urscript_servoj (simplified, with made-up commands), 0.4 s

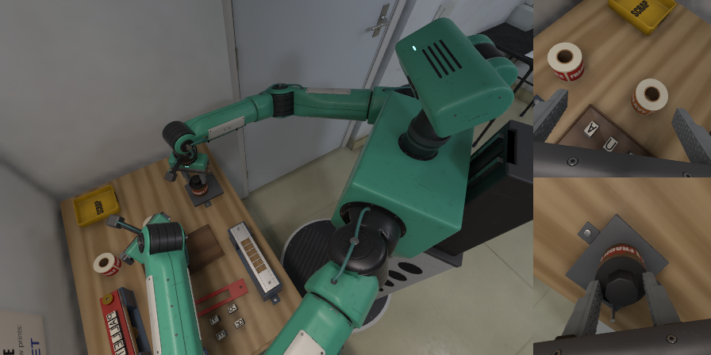R joints 78 -8 -74 65 -108 100 138, 603 164 87, 0 1 -100, 93 37 0, 43. L joints 67 81 -65 124 -122 64 50, 579 413 154, 67 1 -74, 2 -100 1, 110. Torso joints 553. Base. Camera 171 471 823, 25 -49 -83, -88 -48 1
right: servoj([1.3624, -0.1390, -1.2953, 1.1385, -1.8890, 1.7444, 2.4076])
right: rq_move(155)
left: servoj([1.1680, 1.4098, -1.1366, 2.1599, -2.1361, 1.1104, 0.8657])
left: rq_move(0)
set_torso([0.553])
set_base([0.000, 0.000, 0.0000])

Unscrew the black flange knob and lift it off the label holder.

right: servoj([1.3449, -0.1437, -1.2665, 1.1383, -1.9202, 1.7633, 2.7563])
right: rq_move(206)
left: servoj([1.1695, 1.4095, -1.1355, 2.1594, -2.1340, 1.1120, 0.8644])
set_base([0.000, 0.000, -0.0001])
